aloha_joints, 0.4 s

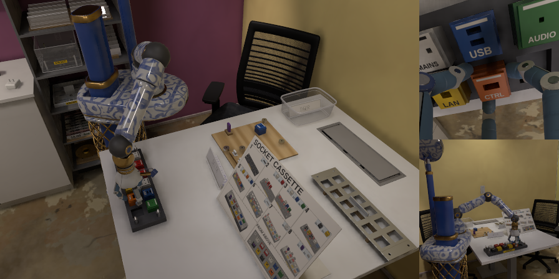R joints 56 62 -38 86 45 49 -7, 150 -521 45, -1 1 -100, -21 -98 -1, 43, tips 0 -30 147, 26 14 146, -25 14 145. Torso joints 525. Base. Camera 578 -1227 962, -15 75 -64, 98 18 -2
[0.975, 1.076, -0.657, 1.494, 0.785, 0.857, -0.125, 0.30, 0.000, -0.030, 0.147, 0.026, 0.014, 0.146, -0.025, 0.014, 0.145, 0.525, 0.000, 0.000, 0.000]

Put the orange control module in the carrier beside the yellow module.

[0.975, 1.076, -0.656, 1.495, 0.786, 0.855, -0.125, 0.33, 0.000, -0.033, 0.147, 0.028, 0.015, 0.146, -0.027, 0.015, 0.146, 0.525, 0.000, 0.000, 0.000]
